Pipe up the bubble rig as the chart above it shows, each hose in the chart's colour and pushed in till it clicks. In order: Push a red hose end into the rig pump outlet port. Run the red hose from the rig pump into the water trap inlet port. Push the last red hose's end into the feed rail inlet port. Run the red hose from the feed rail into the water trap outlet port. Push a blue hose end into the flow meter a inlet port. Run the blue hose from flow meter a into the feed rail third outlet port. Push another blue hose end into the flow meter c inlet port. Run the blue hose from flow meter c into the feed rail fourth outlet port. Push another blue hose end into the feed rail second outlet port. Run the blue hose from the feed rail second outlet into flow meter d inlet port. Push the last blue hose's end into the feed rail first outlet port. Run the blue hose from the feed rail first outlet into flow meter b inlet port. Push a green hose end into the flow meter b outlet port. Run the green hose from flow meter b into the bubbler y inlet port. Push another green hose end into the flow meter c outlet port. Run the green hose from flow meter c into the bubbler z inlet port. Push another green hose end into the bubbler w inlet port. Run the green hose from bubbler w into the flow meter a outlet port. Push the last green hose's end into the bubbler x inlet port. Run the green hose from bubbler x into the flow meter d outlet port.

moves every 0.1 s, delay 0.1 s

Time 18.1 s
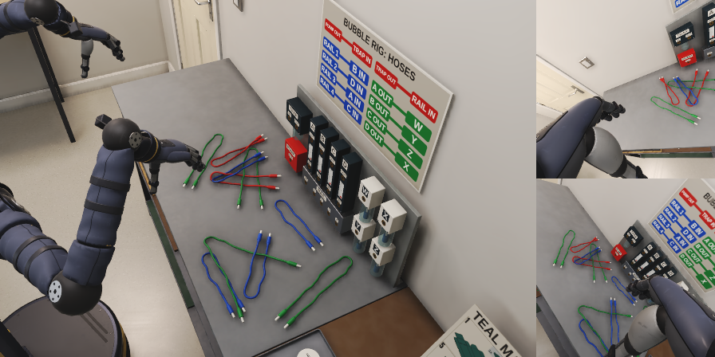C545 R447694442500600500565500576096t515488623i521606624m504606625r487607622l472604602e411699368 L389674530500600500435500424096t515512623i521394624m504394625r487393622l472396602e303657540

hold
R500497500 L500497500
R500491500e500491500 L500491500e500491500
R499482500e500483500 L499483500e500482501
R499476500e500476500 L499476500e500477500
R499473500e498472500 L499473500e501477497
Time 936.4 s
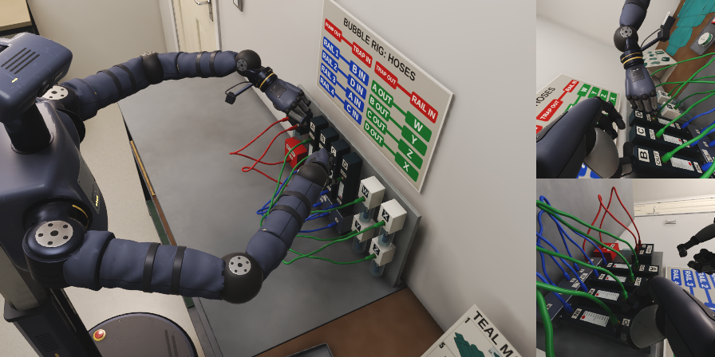C545 R546726474566568532456500590010t515529624i515564625m507543574r490540566l479539559e489687368 L526702501560580497459534585011t518472607i517434608m507457574r490460566l478461559e416688549

R501511500t500506498i501493498r500500499
R501508500t500499501i500502501r500501500
R500505501
Rr500500501
Rt500499500
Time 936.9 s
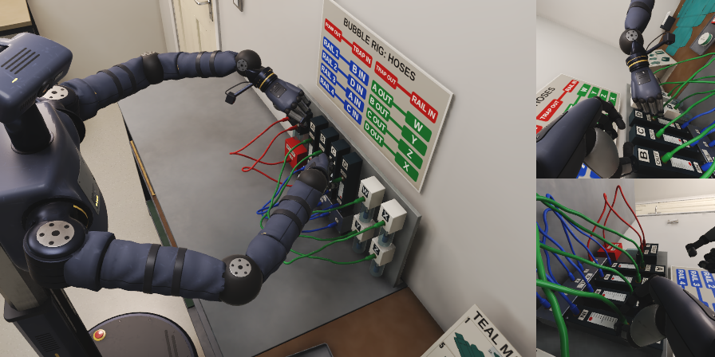C545 R546730474566568532456500590008t515531625i516563626m507543574r490541566l479539559e489690369 L526702501560580497459534585011t518472607i517434608m507457574r490460566l478461559e416688549

hold
Rt500506500i500494500
R500499499t500505500i500493500
R499499498t500505500i501492499
Rt500500499i501492499
Rt500503499i501496499
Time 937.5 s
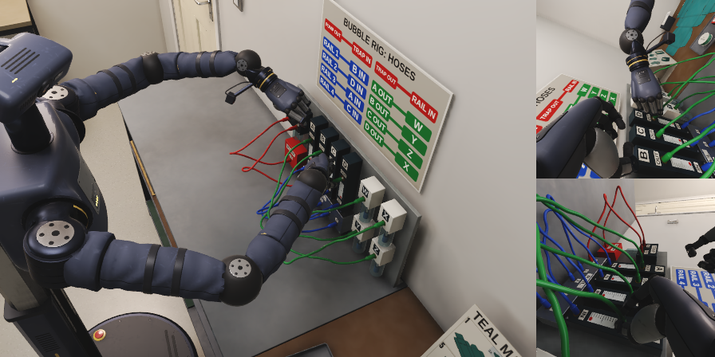C545 R546730474566568532456500590000t515535625i516556626m507543574r490540566l479539559e489690368 L526702501560580497459534585011t518472607i517434608m507457574r490460566l478461559e416688549

Rt500507498i501493497m500500498r500500497l500500498
Rt500506499i501495498m500500497
Rm500500497r500500497l500500497
Rm500500497r500500497
Rt500507498i501492497m500500497l500501498
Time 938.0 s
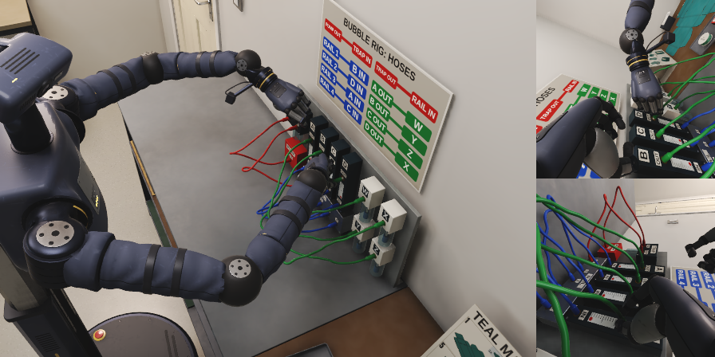C545 R546730474566568532456500590000t515536624i516555626m507543571r490540563l479539556e489690368 L526702501560580497459534585011t518472607i517434608m507457574r490460566l478461559e416688549

R502500501t501514495i502485494r500501498
R503500501t502521492i504478491m500500497r500501498l500501498
R504500501t503524490i505475488m500500497r500500497l500501498
R505500501t503528487i506472485m500500497r500500497l500501498
R506500501t504532484i507469482m500501498l500501498
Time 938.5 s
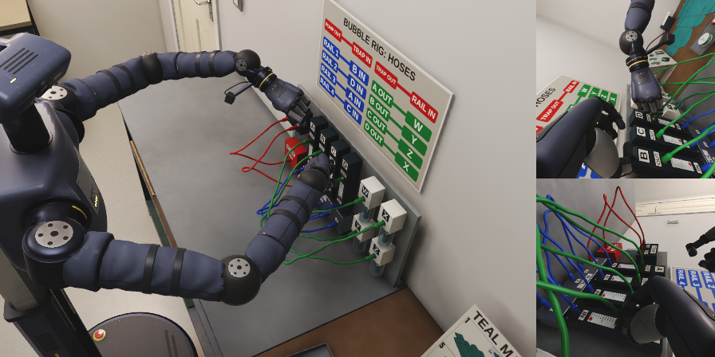C545 R546730474565568532456500590000t516537624i516553625m507544566r490541559l478541553e489690369 L525702500560580497459534585011t518472607i517434608m507457574r490460566l478461559e416688549

R507500501t504535482i507466479m500501498r500501498l500501498
Rt505538479i509462476m500501498
Rt505539478i508462475r499501499
Rr499501499
Ri508461475
hold
R507500503
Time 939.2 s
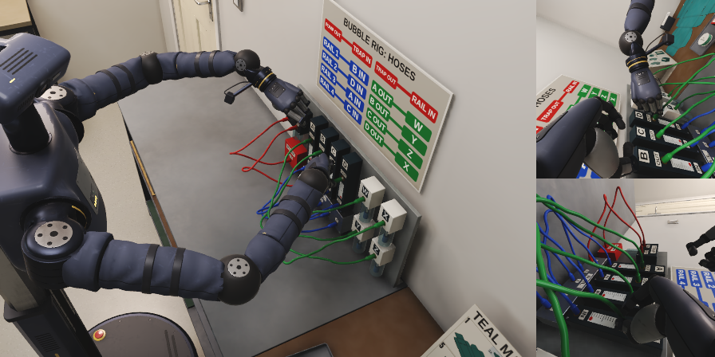C545 R546730474565569532456500590000t516538624i517554626m507545563r490542556l478542551e489691369 L525702500560580497459534585011t518472607i517434608m507457574r490460566l478461559e416688549

R509499504
R511499504
R513500504 L503502501500500500500
R515500504
R516500504
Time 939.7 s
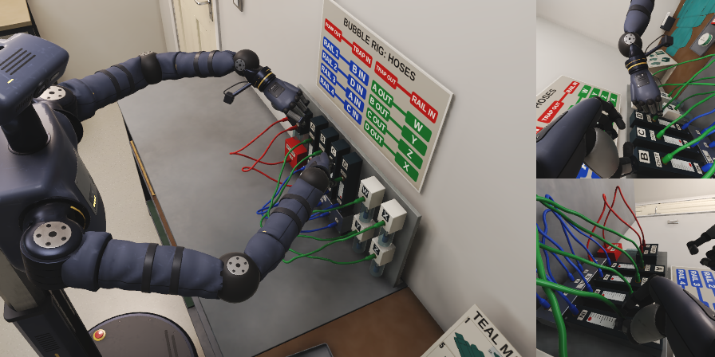C545 R547730474565569532456500590000t516538624i517554626m507545563r490542556l478542551e489691371 L525701500560580497459534585011t518472607i517434608m507457574r490460566l478461559e416688549

R517500504
R518501504
hold
R515501502
hold
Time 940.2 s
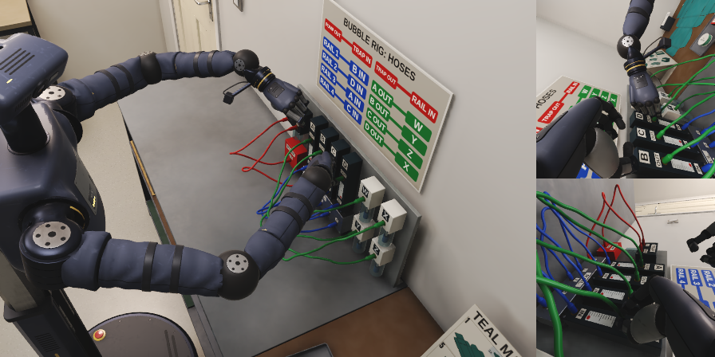C545 R548729475565569532456500590000t516538624i517554626m507545563r490542556l478542551e489691372 L525701500561580497459534585011t518472607i517434608m507457574r490460566l478461559e416688549

hold
hold
R508502501t504535482i507464478r500501500
R502502500t501519492i503481490m500499505r500499504l500500502
R500502500t499498499i499503498m500500506r500498508l501497505
R500501499t499491501i498512500m500499509l501497507 L502501501
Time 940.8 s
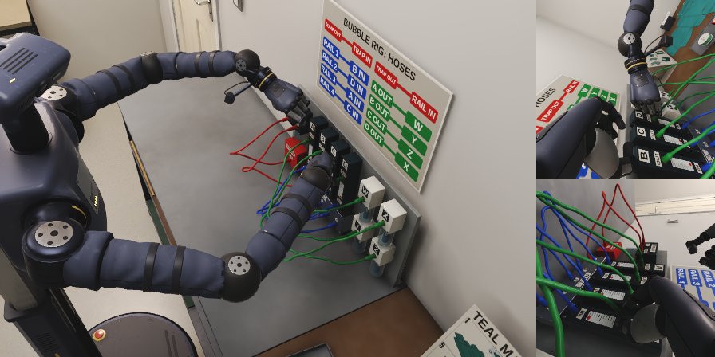C545 R547730475566568532456500590000t515537624i516555625m507544566r490541559l478542552e489691371 L526702501560580497459534585011t518472607i517434608m507457574r490460566l478461559e416688549

R499500500t500489501i499512500r500500504
R498498500t500491501i499510501r500500502l500500503
R494492498t500497500i500503500m499500502r500500502e501491494
R490484494i500499500
R482478490t500501500m500500501
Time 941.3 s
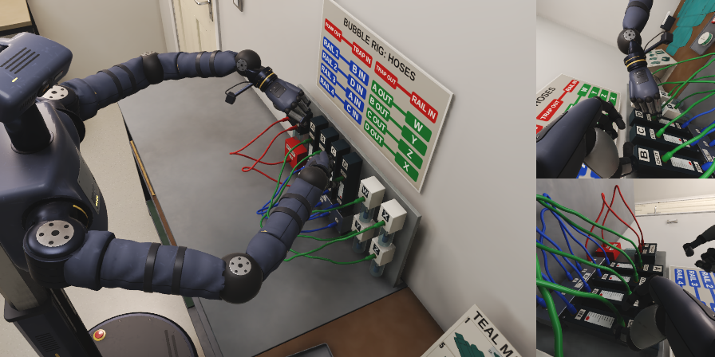C545 R546728474566568532456500590013t515527624i515567625m506543574r490540565l478539559e489689369 L526702501560580497459534585011t518472607i517434608m507457574r490460566l478461559e416688549

R473475487
R464475484
R459479481
R462487482e494487472
R469493485
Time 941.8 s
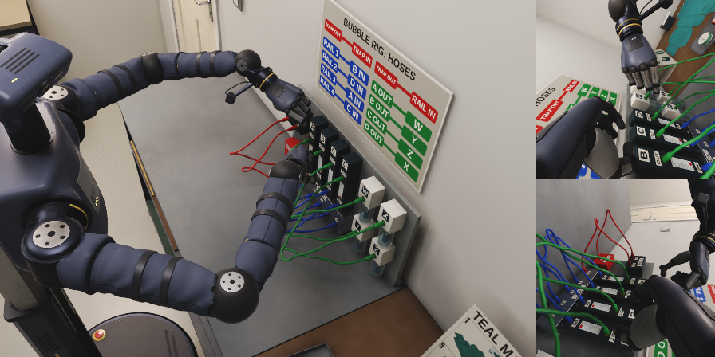C545 R529716466566568532456500590012t515528624i515566625m507543574r490540566l478539559e488681355 L526702501560580497459534585011t518472607i517434608m507457574r490460566l478461559e416688549

R478498490
R486500493
R493500497
R497500499
hold
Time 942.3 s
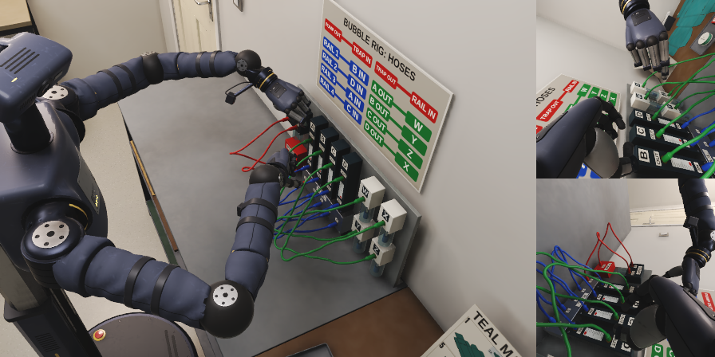C545 R520715461566568532456500590012t515528624i515566625m507543574r490540566l478539559e486679347 L526702501560580497459534585011t518472607i517434608m507457574r490460566l478461559e416688549

hold
R496498494t500495500i500505500 L491500499501501500500t499504500i500496500
R490496487499498500500t500487500i500513500 L481501498503501501500t498512501i499488499
R483492479499497501500t500487500i500513500 L469501497505502502500t498514502i498487502
R478490474500497501500t500491500 L461500496506503503500t498510502
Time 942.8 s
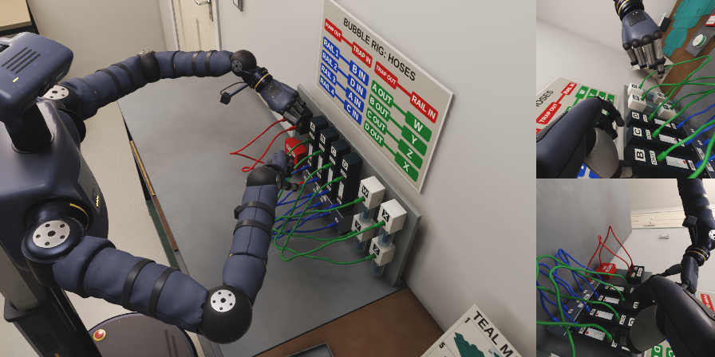C545 R518714458565568533455500589025t515519624i515575625m506543574r490540566l478539559e485678344 L521703500559581499460531586023t517480608i517426608m507457574r490460566l478461559e414688550

R475490469500496501500 L454501495507503503500e471490516
R473490466499495501500 L451502495508504504500e470489515
R473489465499495501500 L450503495509504504500e469489514
R474489467499496501500 L449503495509504504500
R477491471499496502500 L449503495508504504500
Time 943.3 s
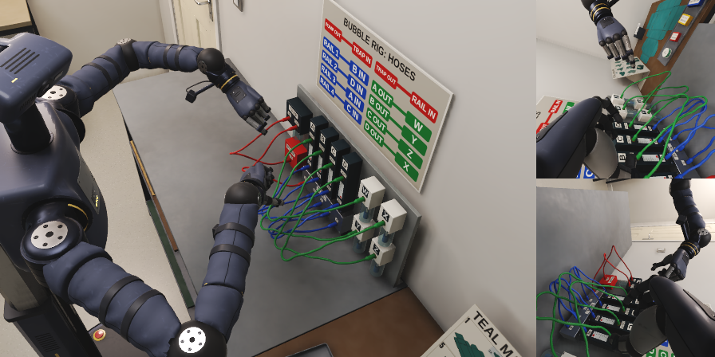C545 R504708441562569537448500585033t515513624i515580625m506543574r490540566l478539559e476676327 L495704498555583507464516592033t515486609i515420610m507457574r490460566l478461559e399683558

R481492477 L451502496508504504500
R486495484500498501500e485494484 L458502497507503503500
R492497489500498500500e490497490 L466502497506502503500
R497498495e495499495 L476501498504502502500
L485501499503502502500
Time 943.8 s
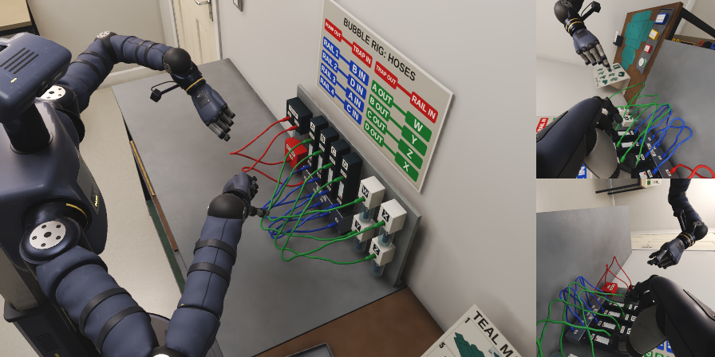C545 R496705431559570540444500583033t515513624i515580625m506543574r490540566l478539559e467675316 L473705496551585515469502595033t515486609i515420610m507457574r490460566l478461559e384679562

L493501499
hold
R500500500 L500500500
hold
hold
